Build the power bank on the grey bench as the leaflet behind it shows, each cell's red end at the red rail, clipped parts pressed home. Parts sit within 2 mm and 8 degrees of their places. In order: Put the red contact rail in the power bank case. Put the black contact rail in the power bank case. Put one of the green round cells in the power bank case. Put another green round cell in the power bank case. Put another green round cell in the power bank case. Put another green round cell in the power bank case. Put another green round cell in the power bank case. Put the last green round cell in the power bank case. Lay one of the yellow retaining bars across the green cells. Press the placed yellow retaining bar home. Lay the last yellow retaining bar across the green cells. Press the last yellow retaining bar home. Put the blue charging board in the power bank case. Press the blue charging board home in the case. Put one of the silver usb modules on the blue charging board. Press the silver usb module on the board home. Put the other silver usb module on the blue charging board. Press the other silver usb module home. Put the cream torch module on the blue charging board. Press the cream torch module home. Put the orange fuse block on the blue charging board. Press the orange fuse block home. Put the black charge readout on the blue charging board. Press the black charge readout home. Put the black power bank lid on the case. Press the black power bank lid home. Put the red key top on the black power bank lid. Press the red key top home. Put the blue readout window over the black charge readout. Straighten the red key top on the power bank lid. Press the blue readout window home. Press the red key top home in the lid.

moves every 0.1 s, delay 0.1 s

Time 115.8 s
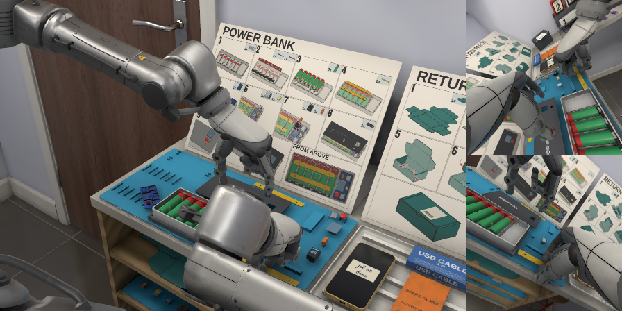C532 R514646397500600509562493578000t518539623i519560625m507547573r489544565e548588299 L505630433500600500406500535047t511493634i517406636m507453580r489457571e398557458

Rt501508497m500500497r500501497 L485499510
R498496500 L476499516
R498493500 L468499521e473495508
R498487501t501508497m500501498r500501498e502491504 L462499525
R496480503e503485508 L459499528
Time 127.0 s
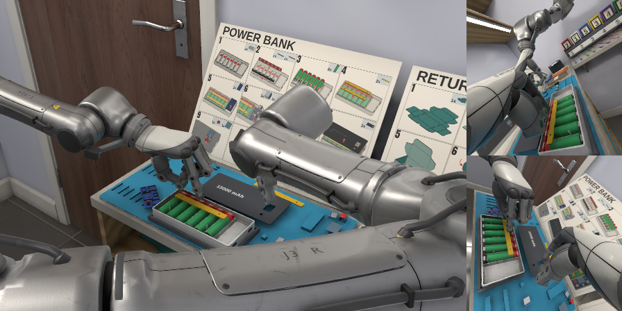C532 R514630427500600500484500599001t518538622i519564624m507546580r489543571e548566319 L484635435547587483419550530000t522453587i519449634m506453580r489457572e355585462

L499507498
L499506498
L500504498
L500502499
L499502499
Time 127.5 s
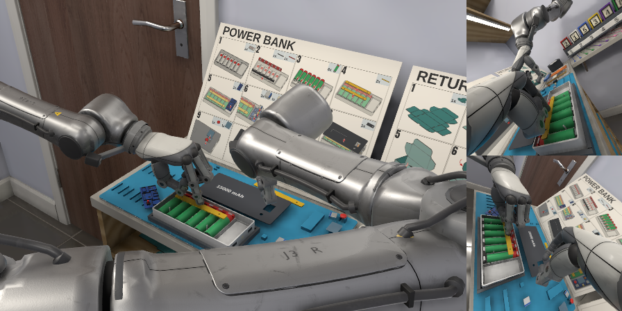C532 R514630427500600500484500599001t518538622i519564624m507546580r489543571e548566319 L484638435547587483419550530000t522453587i519449634m506453580r489457572e355587461

L499503499
L499504499
L498505499
L498507499
L498509499i500501500
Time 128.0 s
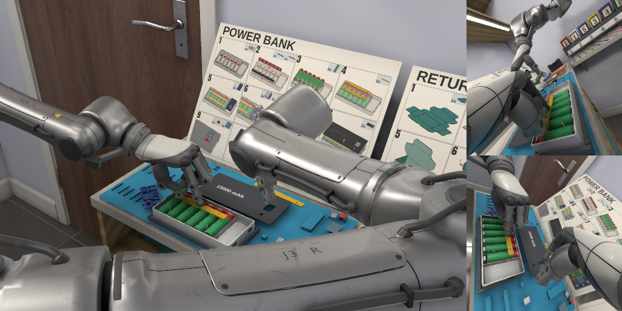C532 R514630427500600500484500599001t518538622i519564624m507546580r489543571e548566320 L483639435547586483419550530000t522453587i519447635m506453580r489457572e355587461

L499510499
Li500503499
L500506498
L501502498
L501498498i500504499
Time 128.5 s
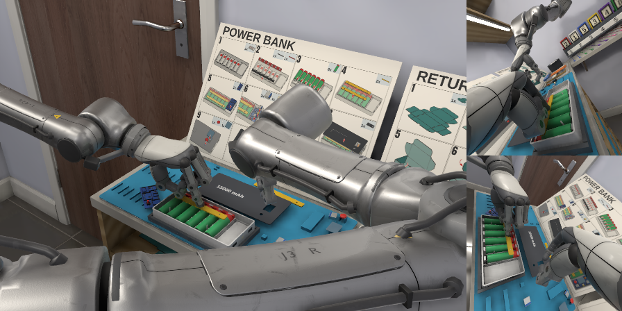C532 R514630427500600500484500599001t518538622i519564624m507546580r489543571e548566320 L483640435548586483419551530000t522453587i518446635m506453580r489457572e355587461

L501493498
L501489498i500503499
L500488498i500501500
L499492498i500499500
hold
